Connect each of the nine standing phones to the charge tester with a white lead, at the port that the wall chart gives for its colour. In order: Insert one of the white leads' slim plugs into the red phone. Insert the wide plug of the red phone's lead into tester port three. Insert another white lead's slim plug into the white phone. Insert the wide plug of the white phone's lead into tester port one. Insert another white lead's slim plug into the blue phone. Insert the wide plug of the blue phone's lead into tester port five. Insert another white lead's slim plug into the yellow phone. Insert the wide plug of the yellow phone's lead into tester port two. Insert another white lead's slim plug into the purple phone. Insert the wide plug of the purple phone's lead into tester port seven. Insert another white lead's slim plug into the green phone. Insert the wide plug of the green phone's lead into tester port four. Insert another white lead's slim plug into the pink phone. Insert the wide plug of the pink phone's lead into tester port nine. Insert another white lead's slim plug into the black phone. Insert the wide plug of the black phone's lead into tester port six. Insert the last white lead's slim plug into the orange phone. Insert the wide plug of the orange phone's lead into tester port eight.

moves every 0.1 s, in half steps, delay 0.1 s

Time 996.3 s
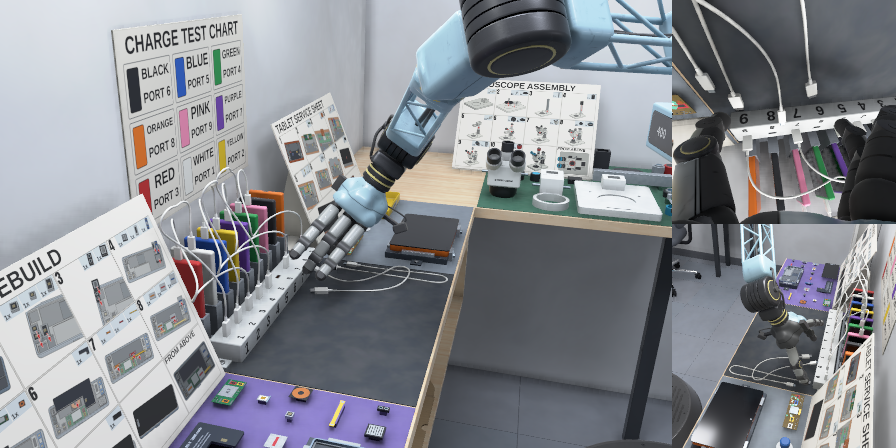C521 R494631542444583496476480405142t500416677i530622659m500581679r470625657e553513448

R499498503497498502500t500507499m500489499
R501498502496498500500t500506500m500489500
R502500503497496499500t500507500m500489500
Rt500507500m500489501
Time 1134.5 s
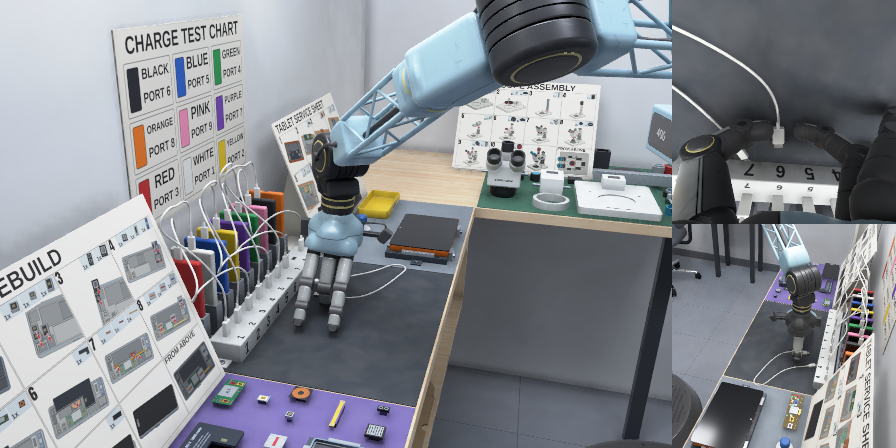C521 R499644520495600499480498402024t500475658i530625657m500523660r470625657e558514439

R502484503
R502484508
hold
hold
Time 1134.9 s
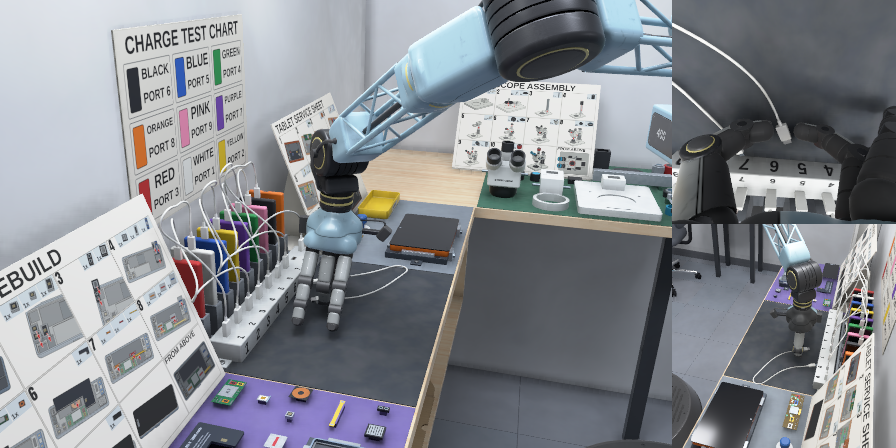C521 R498642519495600499480498402024t500475658i530625657m500523660r470625657e558512438

hold
R511480512500486500500
R524462523500472500500
R539454536500466500500e500464509
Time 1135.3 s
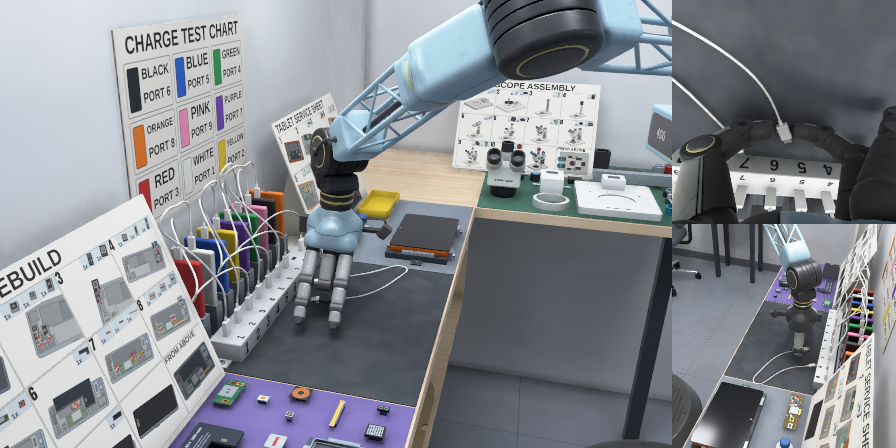C521 R499640520495600499484498401024t500475658i530625657m500523660r470625657e558511439

R547460542499464498500e498470513
R554468550499464498500
R559474556499466498500
R564476560499466498500
